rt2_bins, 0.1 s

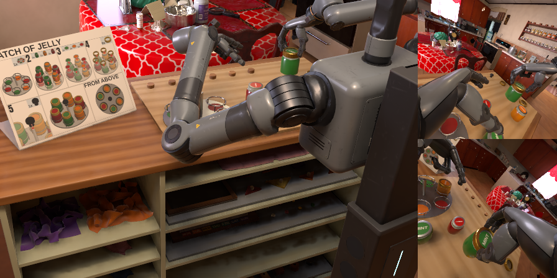R 539 -151 227, 1 -2 -100, 97 25 0, 51, tips 17 13 124, 27 80 124, 6 80 124, -14 42 56. L 555 50 236, -35 -77 -53, -91 42 0, 95, tips 16 9 123, 29 -102 125, 6 -102 124, -13 -40 67. Base. Camera -694 874 870, 73 -42 -54, -48 -88 4

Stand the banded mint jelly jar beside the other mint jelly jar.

0 128 128 128 128 127 160 160 128 128 128 128 128 128 128 128 128 128 128 128 131 110 123 116 133 123 4 128 128 128 128 128 128 128 128 128 128 128 128 128 128 128
